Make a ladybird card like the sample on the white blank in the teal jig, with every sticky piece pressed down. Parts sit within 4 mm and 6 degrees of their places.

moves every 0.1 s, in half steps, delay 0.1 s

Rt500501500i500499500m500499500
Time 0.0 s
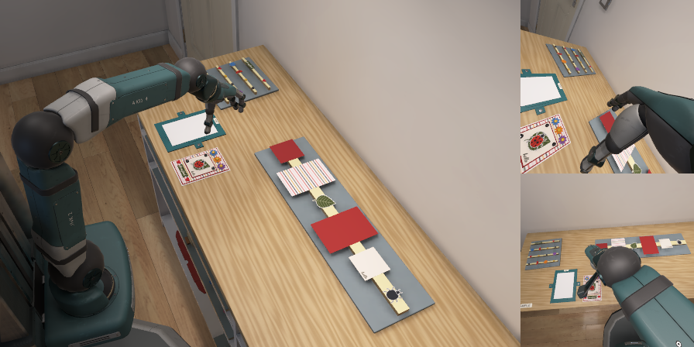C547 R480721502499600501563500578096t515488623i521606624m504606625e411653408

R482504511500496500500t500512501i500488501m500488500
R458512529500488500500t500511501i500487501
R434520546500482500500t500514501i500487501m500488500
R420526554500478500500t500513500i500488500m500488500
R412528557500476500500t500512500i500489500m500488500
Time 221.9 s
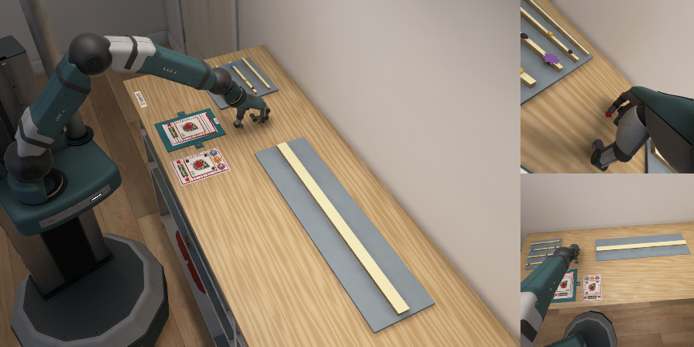C547 R498769551497600499591503542038t515511613i515585616m507543574e405673504

Ri500499498
hold
Ri500499499
hold
Ri500499500
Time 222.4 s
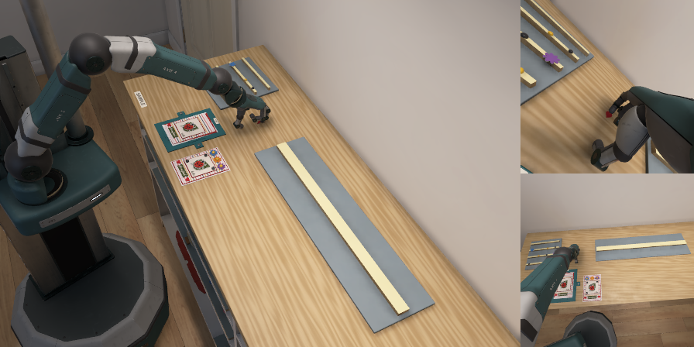C547 R498769551497600499591504542037t515511613i515583614m507543574e405673504

hold
hold
hold
hold
hold
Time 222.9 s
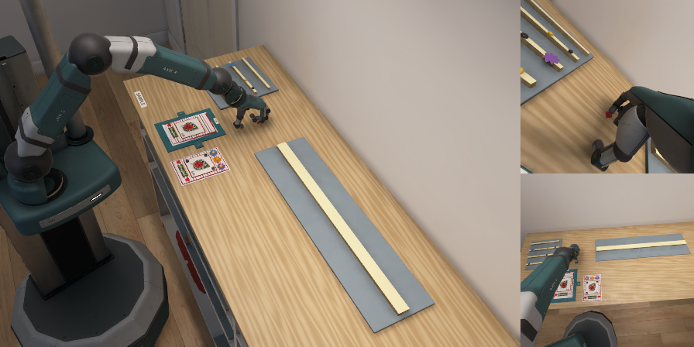C547 R498769551497600499591504542037t515511613i515583614m507543574e405673504

R500496500t500498503i500503504
R500494500498498501500t500497505i500504507
R500492500t501496507i501501506
R498494501i500503506
Rt500495506i500503506
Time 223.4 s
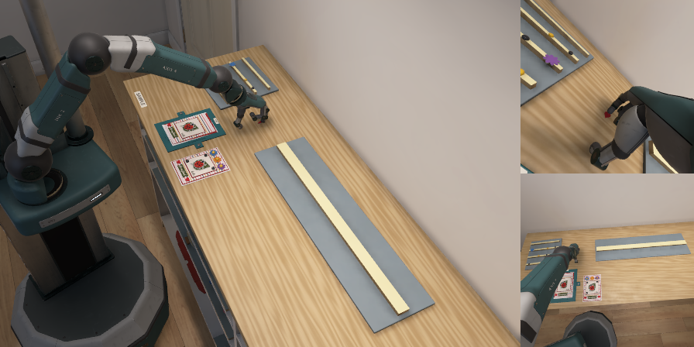C547 R498768551497600498590504543043t515506620i515585621m507543574e404673504

R500498500t500498504i501504505
Ri501508503
Rt502499501
Ri500507500
Rt500498500
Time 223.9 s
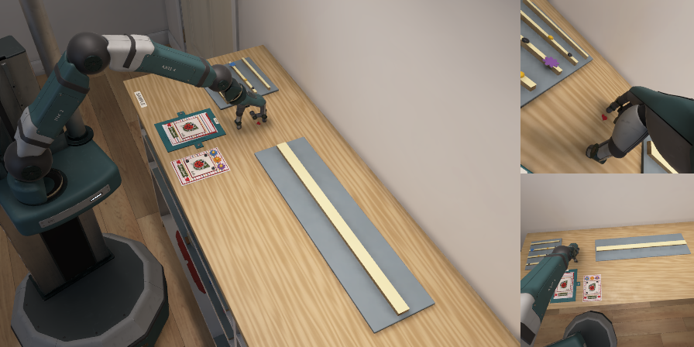C547 R498767551497600498590503543049t517503624i516592627m507543574e404672504

Ri500503499
Ri500502499
Rt499500500i500501499
hold
R499500498501502502500i500500499
R498492501t500502499i499497499
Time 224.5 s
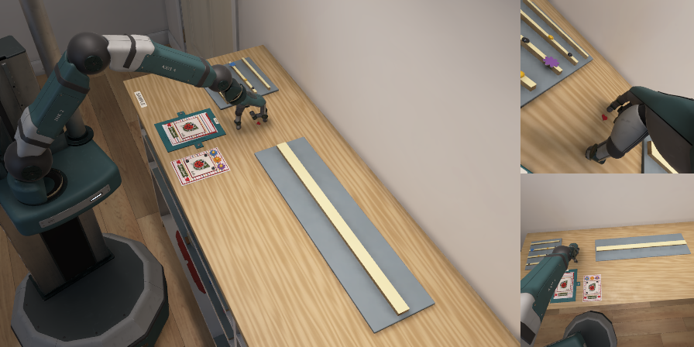C547 R498767551497600498590504542051t515502624i515594626m507543574e404672503

R490476515501498498500t501508493i499489488
R480466537503492495500t501512484i500487484
R468474561503488495500t500510484i501489484
R461486580501484498500t500510489i502490492
R457494588500482500500t501511495i502489497
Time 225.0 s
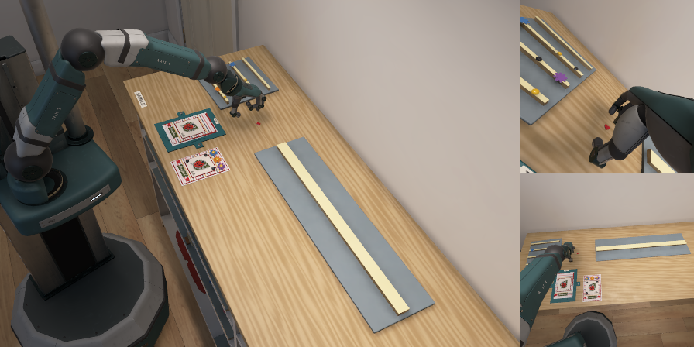C547 R493762561500600500588500548030t516515609i516578609m507543574e400670506

R453494591500482500500t501510498i501489499
R454494592500484500500t501510499i501490500
R454492592500484500500i501495500
R454492592500484500500i501496500
R453494591500484500500t500499501i500499500
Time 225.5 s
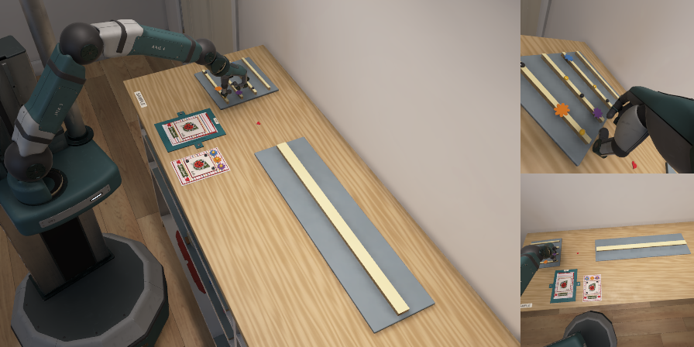C547 R482760584499600499579501561009t517529606i518564608m507543574e397672515

R455494590500484500500t500498499i501494498m500500499
R456494586500486500500t500499500i500499500m499500500
R462496571502488499500t500503499i500497499
R470496555502490499500t501508498i501495498m500500497
R482498532t500501500i500501500m501500500
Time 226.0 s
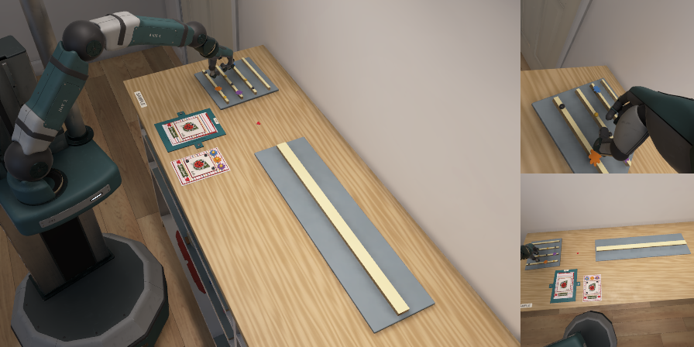C547 R471759605499600500570501571007t517530606i518561607m506543574e395676523

Rt500500501i499503501m500500501
hold
R498498501
hold
hold
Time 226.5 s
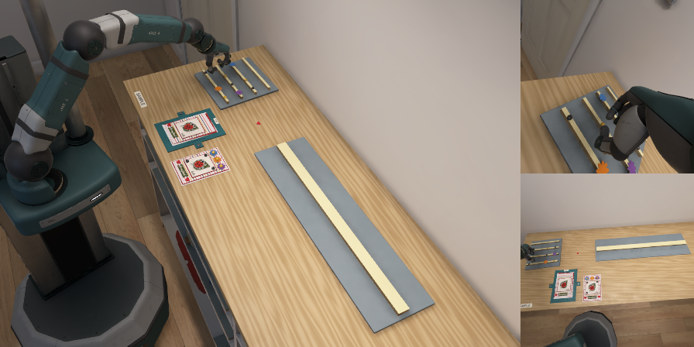C547 R470758608499600500569500572006t517531607i518562607m506543574e395677524

B500500495
B500500482
R501500498 B500500464
B500500448
R501500498 B500500440
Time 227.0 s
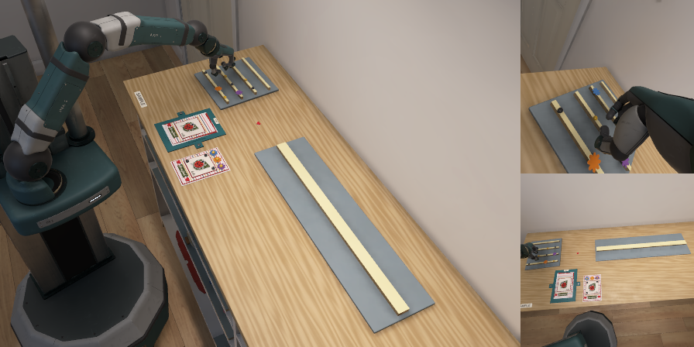C547 R478758599499600500574500567006t517531607i518562607m506543574e398677519

B500500439
B500500444
B500500457
B500500475
R499500502 B504500492
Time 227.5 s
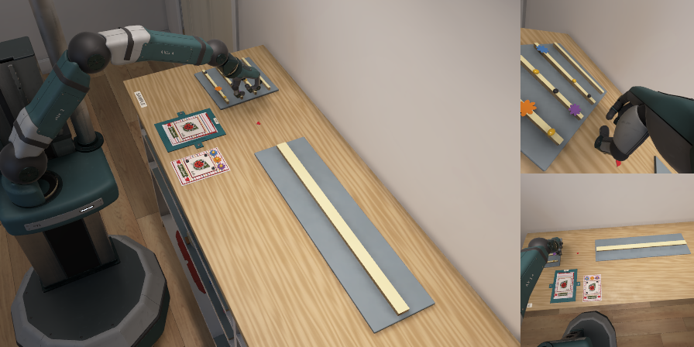C547 R496758571499600500586500552006t517531607i518562607m506543574e402677509

R499500502 B515500500
B531500502
B544500501
B547500500
B540500500
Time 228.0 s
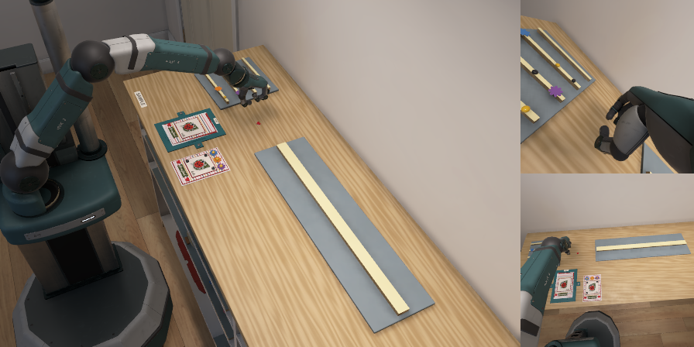C547 R502758557499600500586500551006t517531607i518562607m506543574e409677494

B526500500
hold
hold
hold
hold
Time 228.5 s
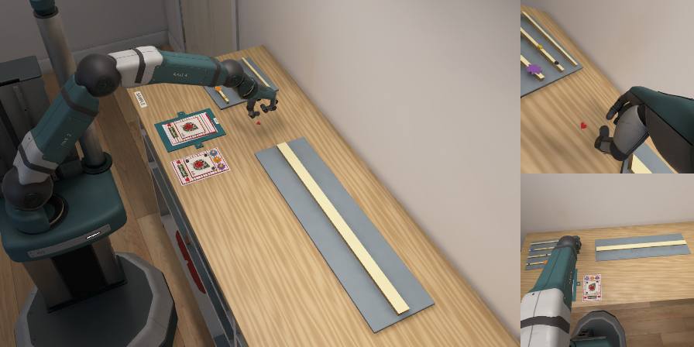C547 R506758550499600500586500551006t517531607i518562607m506543574e412677488

hold
hold
R494524508500498500500
R488548516499496498500
R489554518499496498500
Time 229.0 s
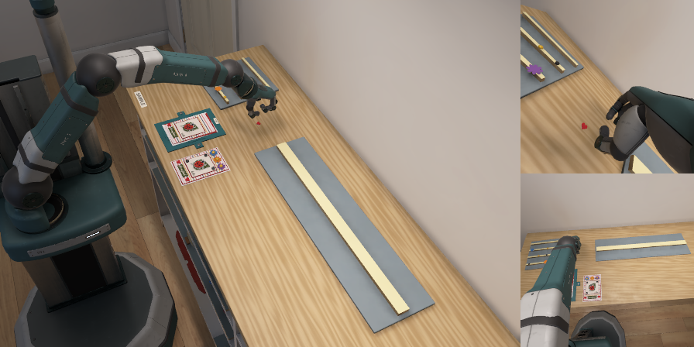C547 R505762551500600500585500552006t517531607i518562607m506543574e413678489

R491544513500496500500
R492536509500498500500
R495530506
R499516502
hold
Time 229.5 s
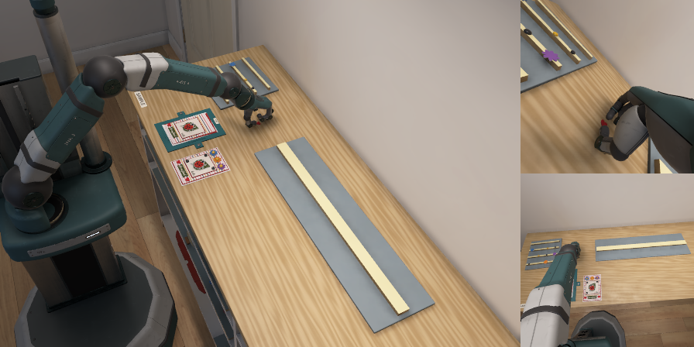C547 R504772553500600500584500554006t517531607i518562607m506543574e414681492

hold
Rt500505500i500496501
R498502499
Ri500495500
Ri500497500
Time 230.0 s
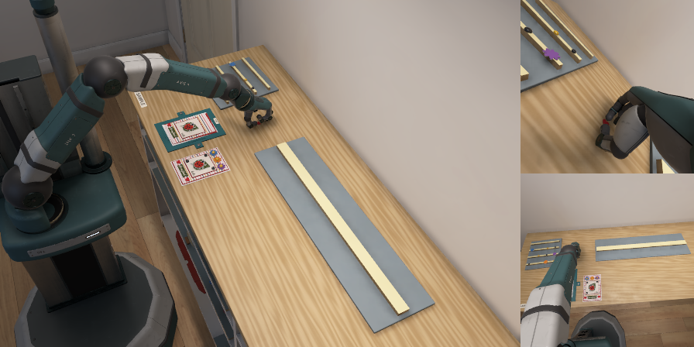C547 R503772553500600500584500554001t517536607i518559608m506543574e414681492

Rt500498500i500499500
Rt500499499i500498499m500500499
Rm500500497
Rt500501499i500497499
Rm500500497
Ri500498500m500500497
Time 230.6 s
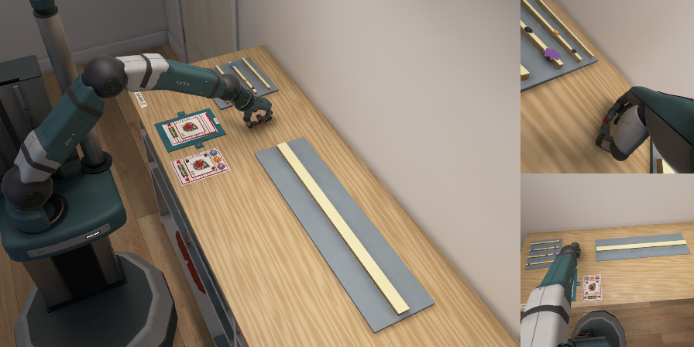C547 R503772553500600500584500554001t517534606i518558607m506543571e414681492

R500498500
R499478498m500501498
R494458495i500498499
R477454484
R456466471
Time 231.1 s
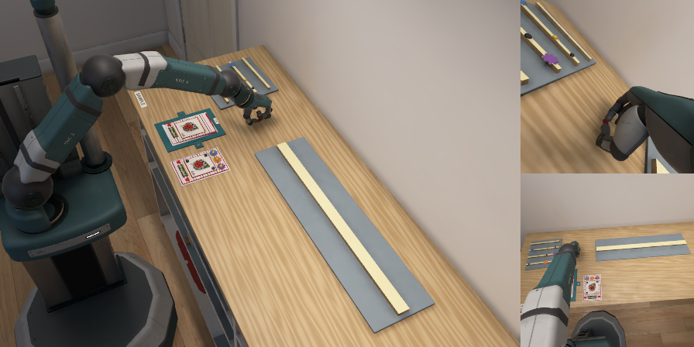C547 R502767552500600500584500554001t517534606i518558608m506544568e411677489

R438478458
R422488448
R417492443
R416492441499502502500
R417494443
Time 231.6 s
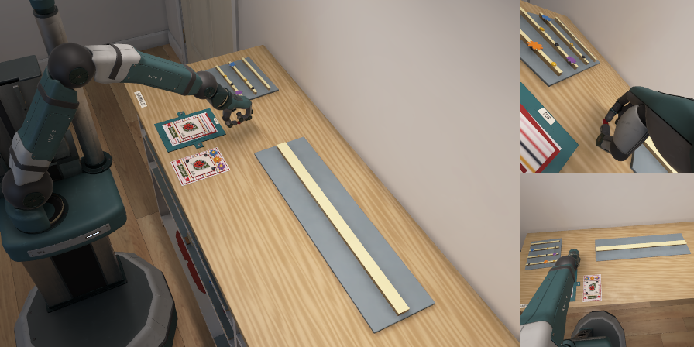C547 R484762540501600500584499554001t517534606i518557608m506544568e395663479

R417494443
R417492443
R415492443
R419492444
R424494447
